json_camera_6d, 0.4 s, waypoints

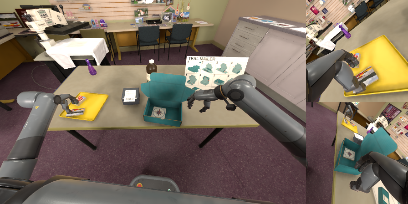R 234 33 554, 0 66 75, -84 -41 36, 42, tips 17 18 123, 26 76 124, 6 76 125, -15 76 121. L -525 32 665, 1 64 77, 17 76 -63, 64, tips 17 -7 124, 27 -87 125, 6 -87 125, -13 -40 66. Base. Head 6 49. Camera 1309, 0 -66 -75
{"right": {"position": [0.234, 0.033, 0.554], "rotation": [-0.548, 0.631, -0.549, -0.837, -0.415, 0.358], "gripper": 0.042, "thumb": [0.017, 0.018, 0.123], "index": [0.026, 0.076, 0.124], "middle": [0.006, 0.076, 0.125], "ring": [-0.015, 0.076, 0.121]}, "left": {"position": [-0.525, 0.032, 0.665], "rotation": [0.985, -0.140, 0.105, 0.174, 0.758, -0.629], "gripper": 0.064, "thumb": [0.017, -0.007, 0.124], "index": [0.027, -0.087, 0.125], "middle": [0.006, -0.087, 0.125], "ring": [-0.013, -0.040, 0.066]}, "base": [0.000, 0.000, 0.000], "head": [0.097, 0.850]}

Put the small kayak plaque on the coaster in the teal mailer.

{"right": {"position": [0.234, 0.033, 0.554], "rotation": [-0.548, 0.631, -0.549, -0.837, -0.415, 0.358], "gripper": 0.042, "thumb": [0.017, 0.017, 0.123], "index": [0.026, 0.076, 0.124], "middle": [0.006, 0.076, 0.125], "ring": [-0.015, 0.076, 0.121]}, "left": {"position": [-0.533, 0.062, 0.706], "rotation": [0.980, -0.157, 0.120, 0.197, 0.754, -0.626], "gripper": 0.063, "thumb": [0.016, -0.007, 0.123], "index": [0.027, -0.086, 0.125], "middle": [0.006, -0.087, 0.125], "ring": [-0.013, -0.040, 0.067]}, "base": [0.000, 0.000, 0.000], "head": [0.095, 0.849]}
